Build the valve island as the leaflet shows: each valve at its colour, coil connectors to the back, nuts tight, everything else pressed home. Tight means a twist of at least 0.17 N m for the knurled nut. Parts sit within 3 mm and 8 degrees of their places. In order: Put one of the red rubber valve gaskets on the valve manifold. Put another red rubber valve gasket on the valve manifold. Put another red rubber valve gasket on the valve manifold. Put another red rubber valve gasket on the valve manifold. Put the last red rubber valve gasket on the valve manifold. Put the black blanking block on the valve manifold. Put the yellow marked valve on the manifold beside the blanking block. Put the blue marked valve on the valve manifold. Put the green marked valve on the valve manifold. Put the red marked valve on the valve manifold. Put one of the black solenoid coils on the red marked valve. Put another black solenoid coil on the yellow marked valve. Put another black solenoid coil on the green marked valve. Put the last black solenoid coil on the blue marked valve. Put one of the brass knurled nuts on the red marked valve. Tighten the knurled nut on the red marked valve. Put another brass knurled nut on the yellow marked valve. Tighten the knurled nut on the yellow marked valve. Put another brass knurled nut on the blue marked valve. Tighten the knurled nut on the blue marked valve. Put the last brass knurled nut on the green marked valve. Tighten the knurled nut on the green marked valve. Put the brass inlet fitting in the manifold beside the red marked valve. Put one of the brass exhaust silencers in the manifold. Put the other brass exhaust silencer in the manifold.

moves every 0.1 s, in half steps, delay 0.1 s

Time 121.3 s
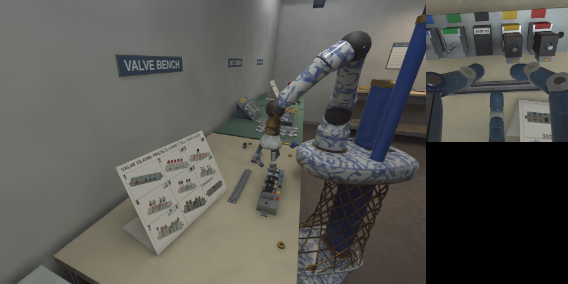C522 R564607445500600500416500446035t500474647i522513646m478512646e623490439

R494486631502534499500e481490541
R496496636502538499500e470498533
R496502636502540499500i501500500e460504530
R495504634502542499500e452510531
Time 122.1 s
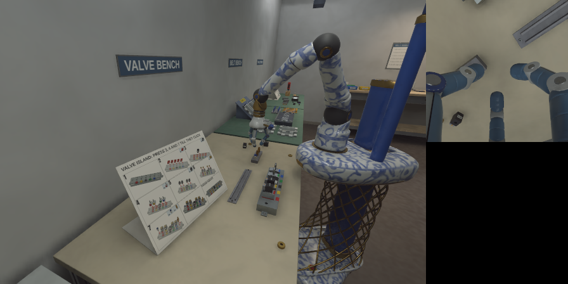C522 R562606501501600500400501503036t500474647i523513646m478513646e608490457

R496516632503546501500e430538557
R496518632500544500500e432544564
R496522632500544500500e435552572
R496526632503542501500e440556578
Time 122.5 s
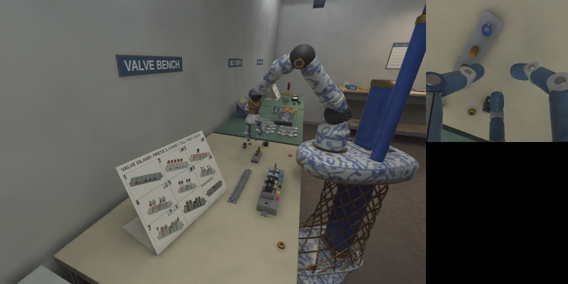C522 R561610530501600499407501536036t500474647i523513646m478513646e593498469

R496534630503538501500e446560584
R494540626503536501500e455564590
R495548617503530501500e465568588
R496556602503524501500e474568583
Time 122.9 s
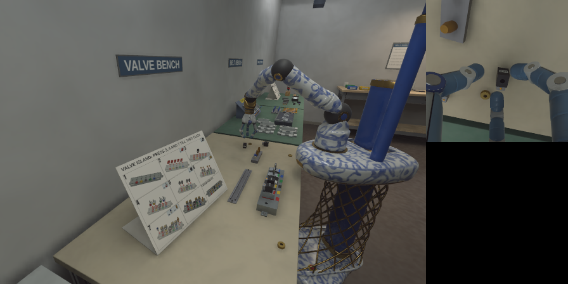C522 R560618557502600500421502561036t500474647i523513646m478513646e580512488

R497558570501516504500e482556560
R497550537501510504500
R499528513
hold
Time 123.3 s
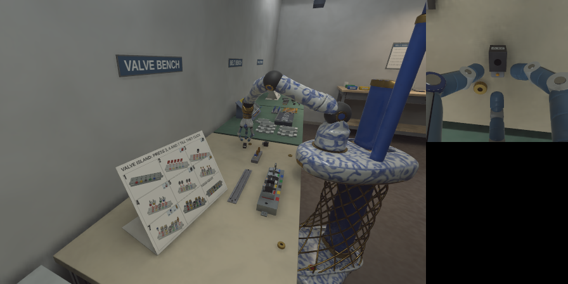C522 R560629571501600499428501570036t500474647i523513646m478513646e576525502

R499500498
hold
hold
hold
R497508499t500498500i501500500m499501500
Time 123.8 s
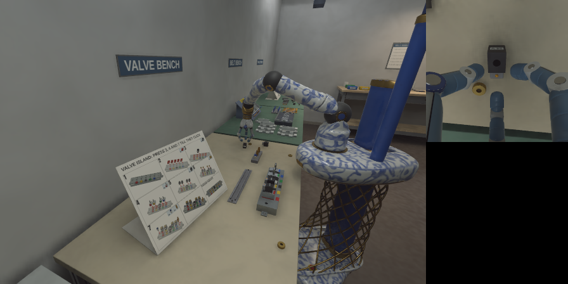C522 R560629571500600500428500569036t500474647i523513646m478513646e576525503

R497518499
R498524501
R500526500
R500522500
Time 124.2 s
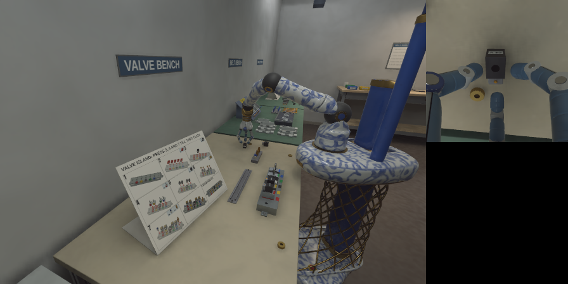C522 R559633571500600500428500569038t500473647i523513646m477514647e575527503

R500518500
hold
hold
hold
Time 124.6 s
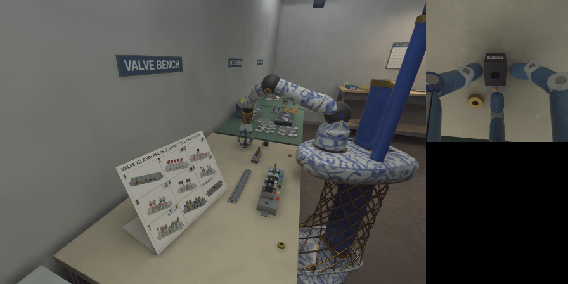C522 R560636571500600500428500569039t500472647i524513646m477514647e575529504

Rt500506500i496498500m505497500
R500500500t500511500i491495500m509495500
Rt500504499i496498499m504497499
Rt500507497i491495496m509495496
Rt500505497i493496496m507496496
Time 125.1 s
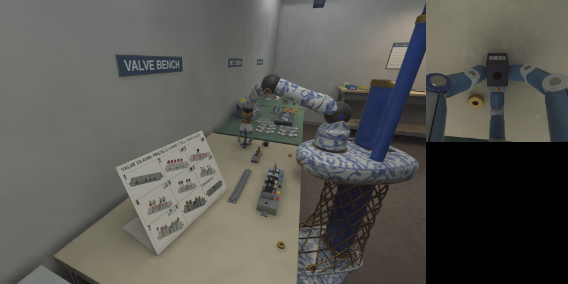C522 R560636571500600500428500569027t500479647i519511647m481511647e575529504

Rt500506498i493496498
R502488499m505497498
R501466497500498500500i494495498
R501438491500492500500t500506498
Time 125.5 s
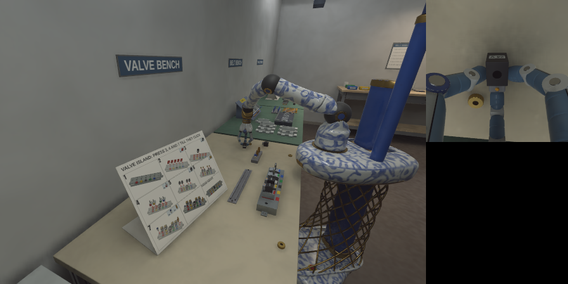C522 R560636570500600500428500569025t500479646i518511646m483510645e575528504

R502412478500484500500m506496498e518444463
R506398459499476498500i493495497e524430446
R507396435499468498500e537420433
R512412412499462498500e545418421
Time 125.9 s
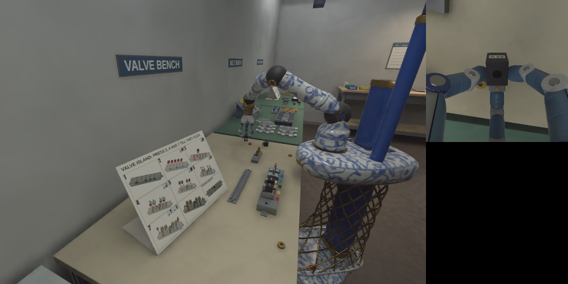C522 R560619566500600501421500561025t500480646i518511646m483510646e579517497

R515436392499458498500e552424416
R513462377499456498500e556432417
R516484372499452498500i493494497e561442423
R516496368499450498500e564450431
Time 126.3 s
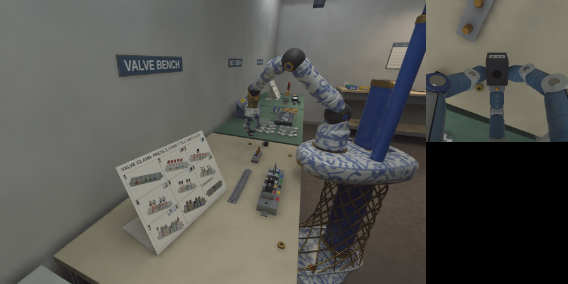C522 R563604544500600501406499535025t500479646i518510646m483510646e590500479

R516500368499448498500e565456439
R516502368499448496500e567462447
R516504368497448497500e567468456
R516506368497450499500
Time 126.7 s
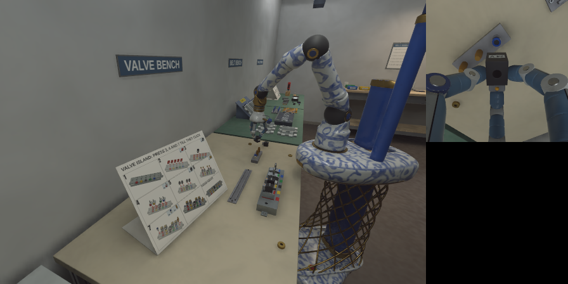C522 R566604516500600501400500498025t500479646i518510646m483510646e605490466

R517506370499452498500
R517506370499456498500i493493496m505497498
R514508368497460499500e548488469
R516510372498464501500e539496466
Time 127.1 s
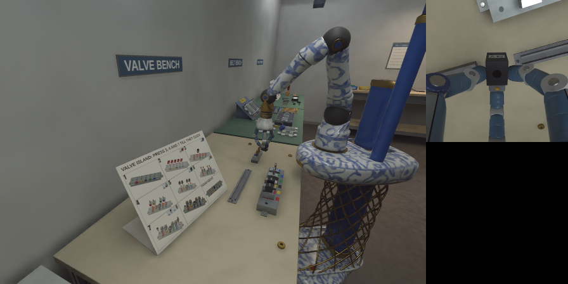C522 R570606488500600501407501463025t500479646i518510646m483510646e618484458

R516514378498470501500
R512516397497478499500
R508518426497486499500
R505514456497492499500
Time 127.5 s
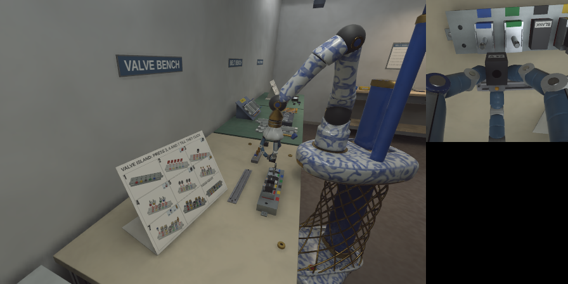C522 R573608463500600501418501443025t500479646i518510646m483510646e625484451

R502506482
hold
hold
hold
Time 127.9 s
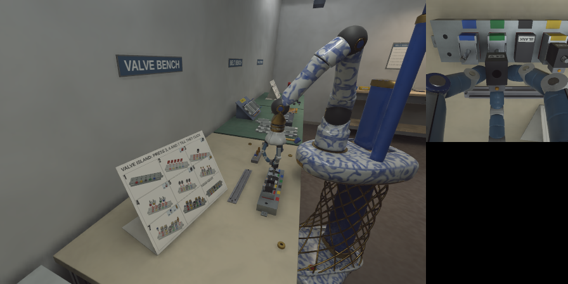C522 R574610457501600501420501440025t500479646i518510646m483510646e625485449

hold
R499502498500502500500
R499506498
R499506498500502500500
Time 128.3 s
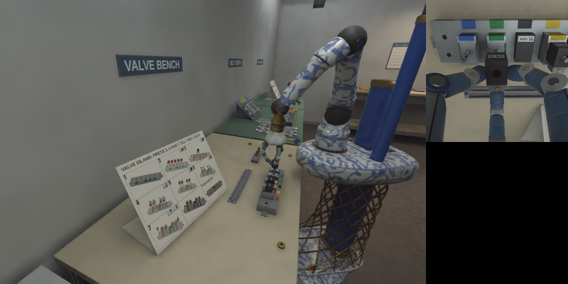C522 R574611457501600500419501441025t500479646i518510646m483510646e625485449

R500508500
R500510500
R500512500
R501516502t500507497m504497498
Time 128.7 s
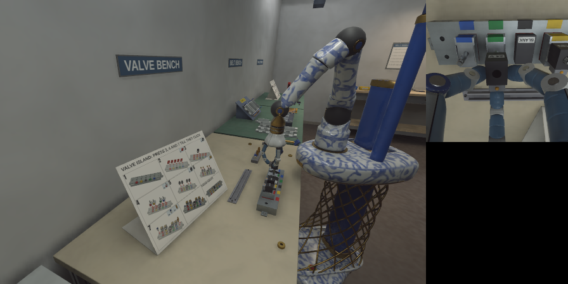C522 R574613457501600500419501441025t500479646i518510646m483510646e623486448

R501522502
R500526500
R500528500
R500524500
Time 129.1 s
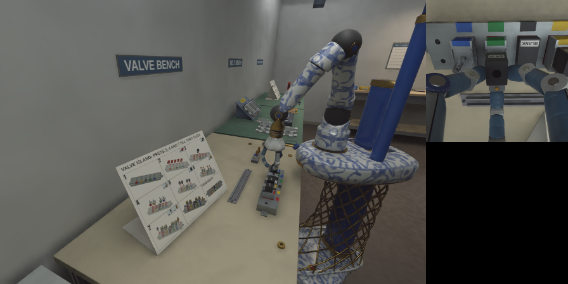C522 R574618457501600501419501441025t500479646i518510646m483510646e620488446

R500520500
Rt500505498i494494496m502498499
Rt500504498i495496497
R502500499t500505498
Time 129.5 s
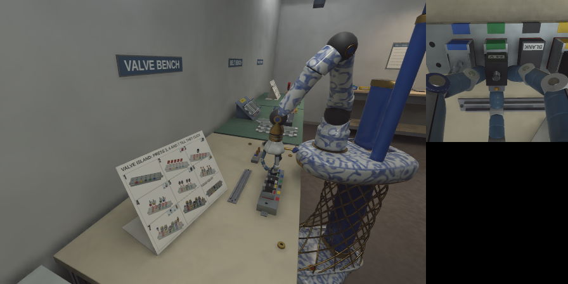C522 R574621457501600501419501441025t500479646i518509646m483509646e616490445

Ri496496498m502499500
Rt500504499i497497499m501499500
Rt500501500i499499500
Rt500499500i501500500m500500499
Rt500499500i501500500m499501500
Rt500498500i502501500m498501500
Rt500497500i502501500m498501500
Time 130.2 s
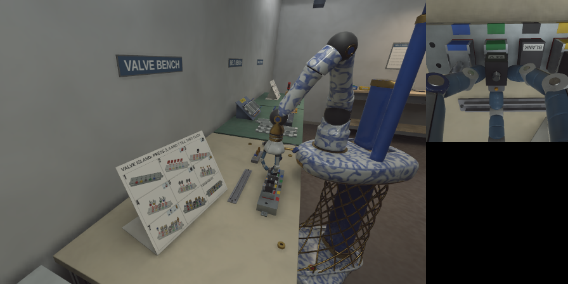C522 R574622457501600500419501441029t500477647i519511646m481510646e616490445

R500498500i502501500
Rm498501500
Ri501501500m498501500
Ri501501500m498502500
R500496500i501501500
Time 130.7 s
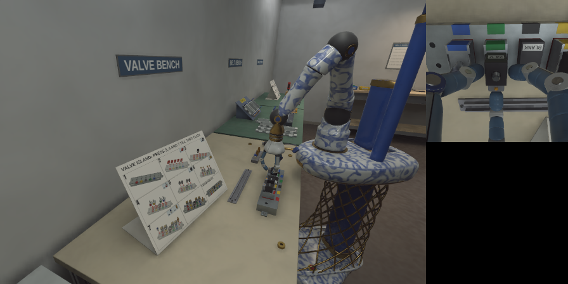C522 R574621457501600500419501441033t500474647i521512646m479512646e616490446

R500478500e523492498
R501456504e539482507
R505438526i501500500e547468529
R509432558
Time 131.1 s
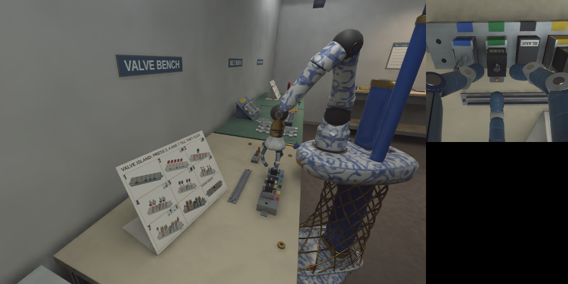C522 R574615458500600500419500441035t500474647i522513646m478513646e621488446

R516448592502502499500
R521470618
R524488630
R522498633502502499500e483494545
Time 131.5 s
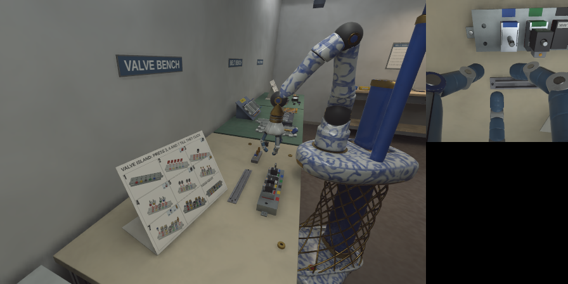C522 R578605478500600500419500442036t500474647i522513646m478513646e627481460

R524504632e469502537
R525510634502502499500e457508538
R522516633e445514542
R522520633e437520549
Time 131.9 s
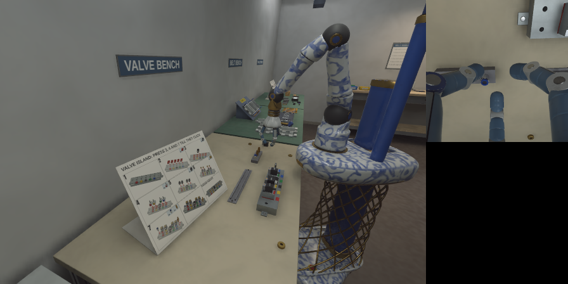C522 R583607506500600499418500443036t500474647i522513646m478513646e622481470

R524526632504502500500e435526559
R524530632e434534570
R524534630502502499500
R523538628502502499500
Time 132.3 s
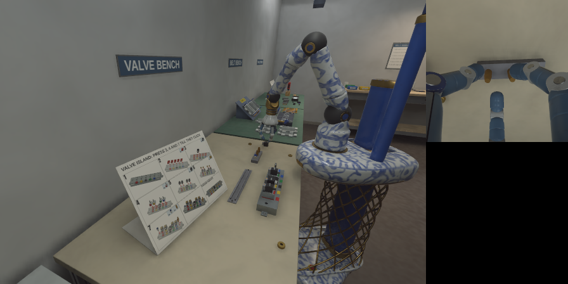C522 R588612533500600500417500444036t500474647i522513646m478513646e608486482

R525544627
R524546626503502501500
R522548620e470560597
R520548610e478562588
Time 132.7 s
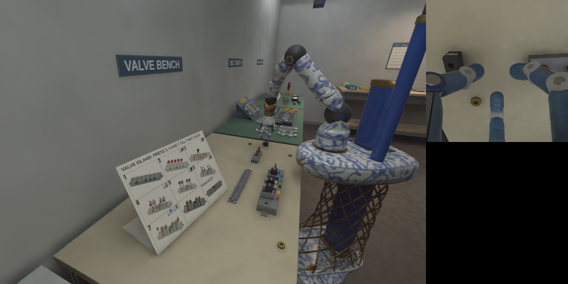C522 R592621560501600499417501445036t500474647i522513646m478513646e598497503

R517542585
R513530562
R506516532
R502506510
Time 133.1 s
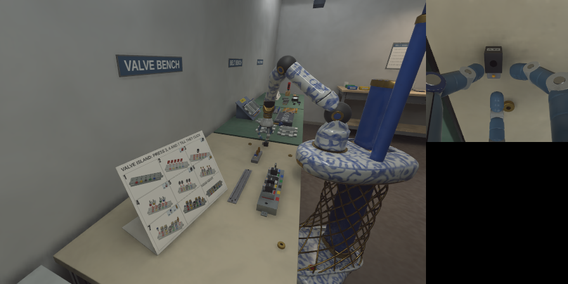C522 R595629576501600500417501445036t500474647i522513646m478513646e595508518

hold
hold
R501508502t500498500i501501500m499501500
R500516500
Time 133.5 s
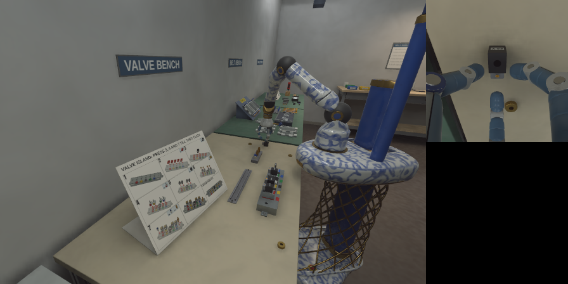C522 R596630576501600500417501445036t500474647i522513646m478513646e595508519

R500524500
R500526500
R500524500
R500518500
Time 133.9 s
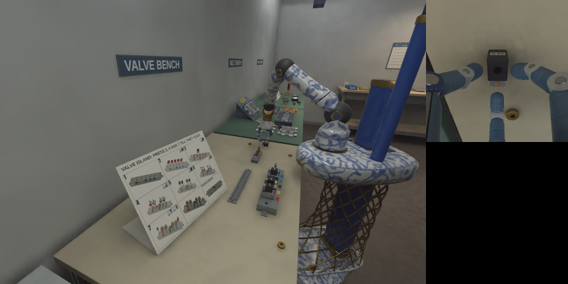C522 R596635577501600500416501445038t500472647i523513646m477514646e594511522

hold
R500502500
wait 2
Rt500503500i498499500m502499500
Rt500509500i493496500m507496500
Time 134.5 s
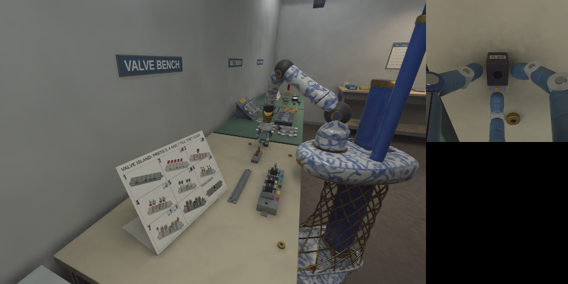C522 R596636576501600500417501445038t500472647i523513646m477514646e594512523

Rt500502500i498499500m502499500
Rt500505498i493496498m506496498
Rt500504500i499500500m502498500
Ri501500500m503498500
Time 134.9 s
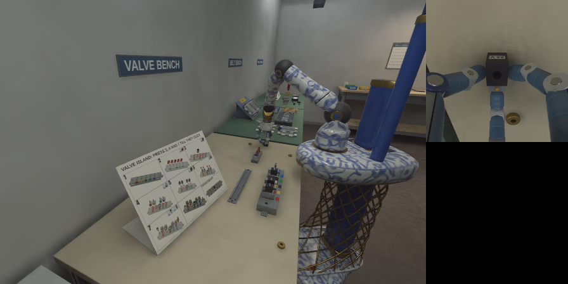C522 R596636576501600500417501445028t500478646i519511646m481511646e594512523

Rt500500499i499499500m501500500
Rt500502498i493495497m505497497
R500496500t500504497i490494496m507496496
R500478500i492495496m506497497
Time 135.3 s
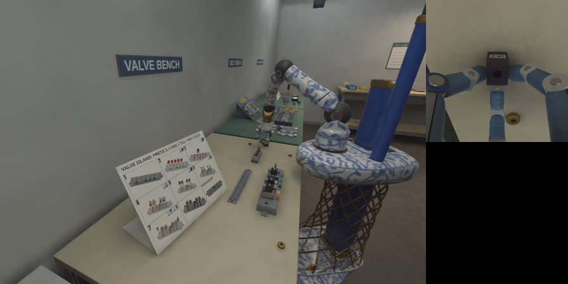C522 R596636576501600500417501445026t500479646i518511646m483510646e594512523

R499456496t500506498i493495497
R492426484e506458455
R486404473e512446436
R475398452e519438420
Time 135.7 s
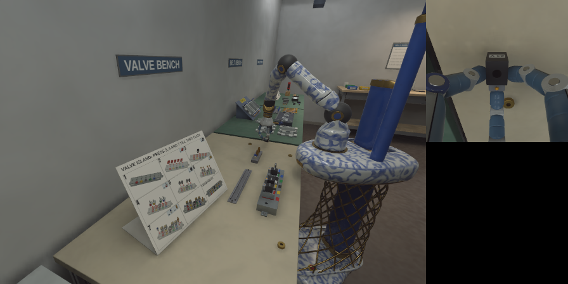C522 R594625575500600501417501445024t500479646i518510646m484510645e595507518

R467404431e524438412
R460424410497498499500e525446407
R456448395
R456472384499498498500
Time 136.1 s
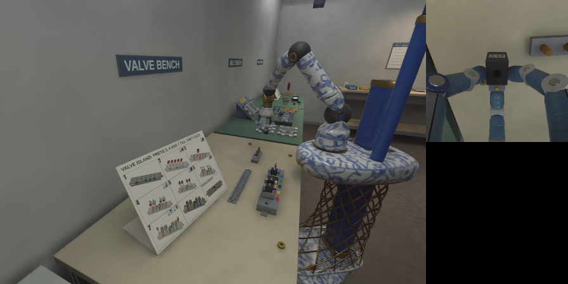C522 R587606559500600501417500444024t500479646i518511646m484510645e601494499

R460490378499496498500
R465498374e529476429
R469502373e530480433
R475504373498498501500e535482440
